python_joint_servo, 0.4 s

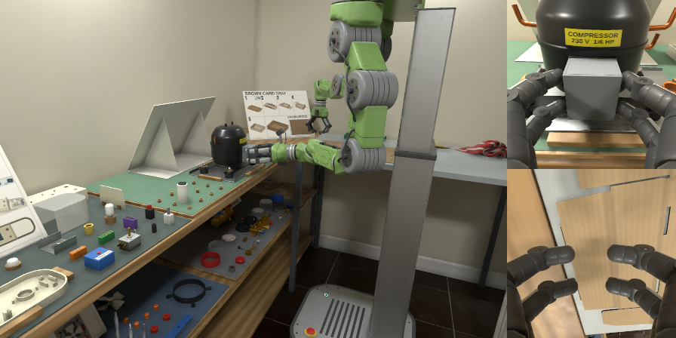R joints 58 19 63 10 144 114 -88, 367 -638 880, 0 4 -100, -99 12 0, 28, tips 18 -22 130, 18 22 130, -18 22 131, -18 -22 131. L joints -52 -43 32 96 81 60 -16, 446 49 912, 99 0 -15, 0 -100 0, 54, tips 18 35 146, 18 -34 146, -18 -35 147, -18 35 147. Torso joints 723. Base. Camera -98 1232 1248, 40 -87 -29, -91 -42 2
right.servo_j([1.004, 0.328, 1.092, 0.179, 2.505, 1.993, -1.540])
right.gripper.move(0.028)
right.move_thumb(0.018, -0.022, 0.130)
right.move_index(0.018, 0.022, 0.130)
right.move_middle(-0.018, 0.022, 0.131)
right.move_ring(-0.018, -0.022, 0.131)
left.servo_j([-0.904, -0.752, 0.553, 1.678, 1.408, 1.054, -0.282])
left.gripper.move(0.054)
left.move_thumb(0.018, 0.035, 0.146)
left.move_index(0.018, -0.034, 0.146)
left.move_middle(-0.018, -0.035, 0.147)
left.move_ring(-0.018, 0.035, 0.147)
torso.move(0.723)
base.move(0.000, 0.000, 0.000)

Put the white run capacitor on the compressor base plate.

right.move_thumb(0.019, -0.022, 0.130)
right.move_index(0.018, 0.022, 0.131)
left.servo_j([-0.914, -0.756, 0.552, 1.681, 1.404, 1.065, -0.282])
left.gripper.move(0.057)
left.move_thumb(0.019, 0.035, 0.146)
left.move_middle(-0.018, -0.034, 0.147)
left.move_ring(-0.018, 0.034, 0.147)
